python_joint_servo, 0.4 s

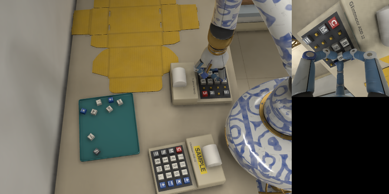R joints 32 36 -23 140 65 15 -56, 228 -235 46, 0 0 -100, 50 -87 0, 17, tips 0 -17 132, 13 7 132, -15 8 132. Torso joints 592. Base. Camera 443 350 974, 2 -48 -88, -100 4 -4
arm.servo_j([0.566, 0.624, -0.410, 2.447, 1.143, 0.260, -0.984])
arm.gripper.move(0.017)
arm.move_thumb(0.000, -0.017, 0.132)
arm.move_index(0.013, 0.007, 0.132)
arm.move_middle(-0.015, 0.008, 0.132)
torso.move(0.592)
base.move(0.000, 0.000, 0.000)

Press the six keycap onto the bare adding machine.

arm.servo_j([0.604, 0.644, -0.369, 2.438, 1.182, 0.238, -1.019])
arm.gripper.move(0.002)
arm.move_thumb(0.000, -0.013, 0.130)
arm.move_index(0.010, 0.005, 0.130)
arm.move_middle(-0.010, 0.005, 0.129)
